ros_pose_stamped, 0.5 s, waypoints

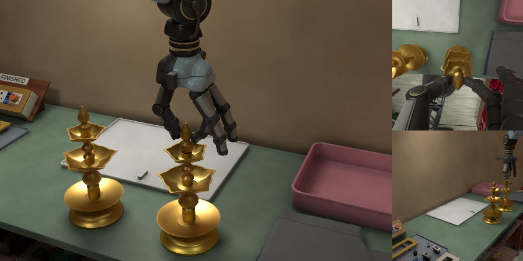R 619 5 284, -1 1 -100, 45 -89 -1, 21, tips 0 -22 176, 30 95 177, 0 22 177, -30 95 176. Base. Camera 47 -746 780, 55 69 -46, 78 -63 -2
pose: {position: {x: 0.6189, y: 0.0050, z: 0.2835}, orientation: {x: -0.972, y: -0.233, z: 0.005, w: 0.004}}
gripper: {position: 0.0210}
thumb: {thumb_x: 0.0000, thumb_y: -0.0224, thumb_z: 0.1759}
index: {index_x: 0.0303, index_y: 0.0947, index_z: 0.1765}
middle: {middle_x: 0.0000, middle_y: 0.0219, middle_z: 0.1774}
ring: {ring_x: -0.0303, ring_y: 0.0946, ring_z: 0.1761}
base: {forward: 0.0000, left: 0.0000, turn_left: 0.000}

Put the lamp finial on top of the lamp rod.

pose: {position: {x: 0.6202, y: 0.0044, z: 0.2824}, orientation: {x: -0.975, y: 0.222, z: 0.007, w: 0.002}}
gripper: {position: 0.0065}
thumb: {thumb_x: 0.0000, thumb_y: -0.0088, thumb_z: 0.1709}
index: {index_x: 0.0303, index_y: 0.0943, index_z: 0.1767}
middle: {middle_x: 0.0000, middle_y: 0.0007, middle_z: 0.1692}
ring: {ring_x: -0.0303, ring_y: 0.0947, ring_z: 0.1760}
